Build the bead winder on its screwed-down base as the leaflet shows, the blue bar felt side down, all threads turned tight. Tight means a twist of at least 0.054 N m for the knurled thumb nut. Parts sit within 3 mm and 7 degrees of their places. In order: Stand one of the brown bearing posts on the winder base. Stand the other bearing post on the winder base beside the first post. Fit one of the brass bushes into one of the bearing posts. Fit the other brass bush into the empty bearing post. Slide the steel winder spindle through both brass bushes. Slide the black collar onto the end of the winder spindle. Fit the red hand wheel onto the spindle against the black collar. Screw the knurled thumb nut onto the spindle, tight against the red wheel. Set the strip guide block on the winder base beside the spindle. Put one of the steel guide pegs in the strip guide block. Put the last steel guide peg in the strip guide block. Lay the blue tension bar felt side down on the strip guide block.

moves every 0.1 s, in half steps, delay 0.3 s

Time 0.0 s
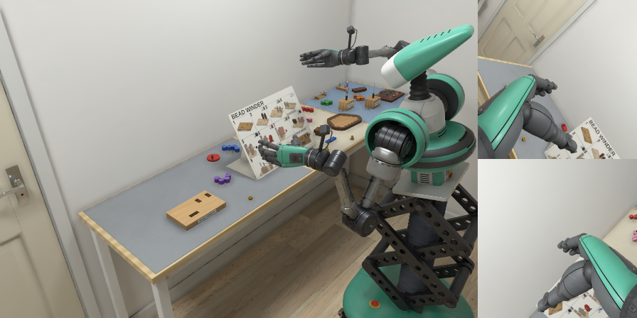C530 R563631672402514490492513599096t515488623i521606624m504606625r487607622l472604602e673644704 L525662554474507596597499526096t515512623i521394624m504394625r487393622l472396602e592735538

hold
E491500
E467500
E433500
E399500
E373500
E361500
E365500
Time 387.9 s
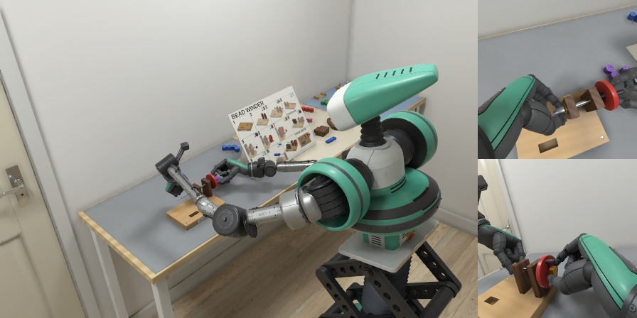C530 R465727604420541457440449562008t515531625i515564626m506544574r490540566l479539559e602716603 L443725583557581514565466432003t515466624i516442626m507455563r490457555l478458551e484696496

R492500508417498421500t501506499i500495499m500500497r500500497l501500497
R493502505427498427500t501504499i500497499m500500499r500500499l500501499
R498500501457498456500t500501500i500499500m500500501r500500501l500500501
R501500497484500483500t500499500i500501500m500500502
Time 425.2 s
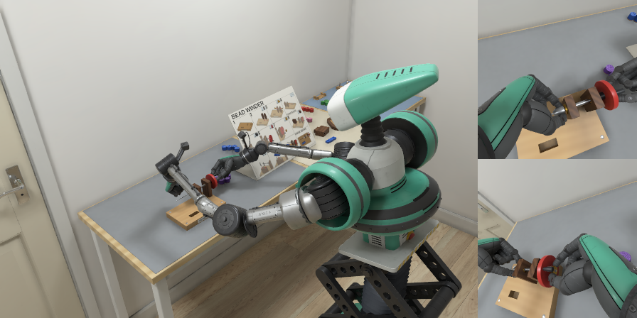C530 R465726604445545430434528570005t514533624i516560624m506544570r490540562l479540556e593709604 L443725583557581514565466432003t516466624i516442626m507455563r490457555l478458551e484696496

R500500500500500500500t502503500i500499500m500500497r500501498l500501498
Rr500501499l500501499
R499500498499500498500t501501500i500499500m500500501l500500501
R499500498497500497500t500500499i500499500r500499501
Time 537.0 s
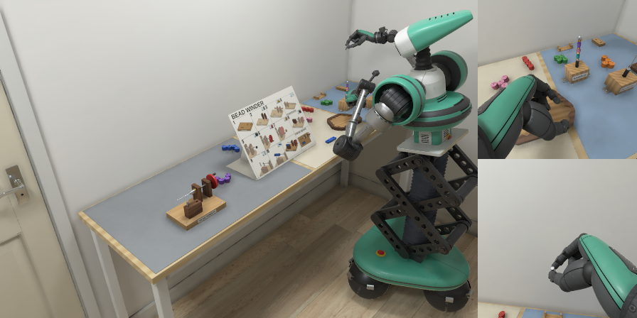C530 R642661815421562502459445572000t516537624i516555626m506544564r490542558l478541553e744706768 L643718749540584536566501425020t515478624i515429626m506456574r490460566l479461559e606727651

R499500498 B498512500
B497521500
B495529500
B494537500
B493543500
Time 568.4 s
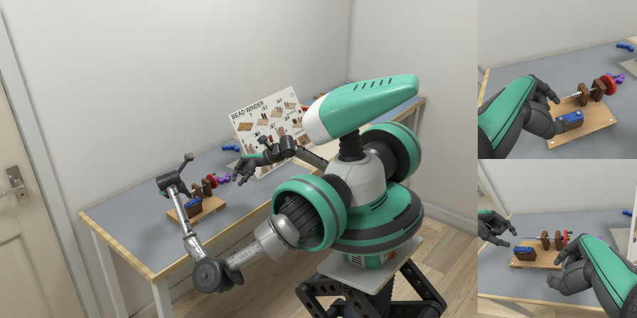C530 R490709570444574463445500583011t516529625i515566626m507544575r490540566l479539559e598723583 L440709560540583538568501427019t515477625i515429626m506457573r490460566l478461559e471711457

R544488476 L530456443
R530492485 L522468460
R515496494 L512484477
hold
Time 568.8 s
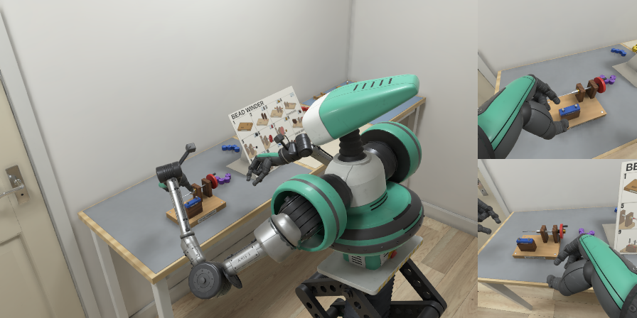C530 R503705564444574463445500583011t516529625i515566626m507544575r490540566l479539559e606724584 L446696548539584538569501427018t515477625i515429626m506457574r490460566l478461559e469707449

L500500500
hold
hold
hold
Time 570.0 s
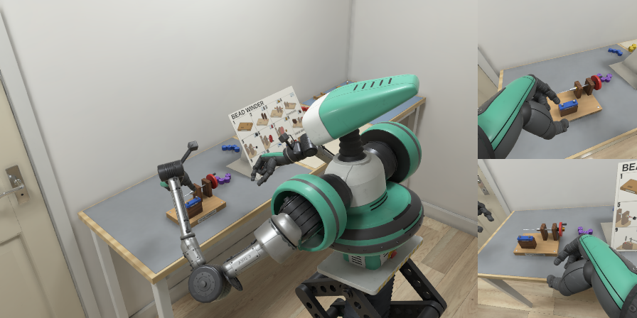C530 R505705562444574463445500583011t516529625i515566626m507544575r490540566l479539559e608724584 L448693544540584538568501427018t515477625i515429626m506457574r490460566l478461559e469706446

done
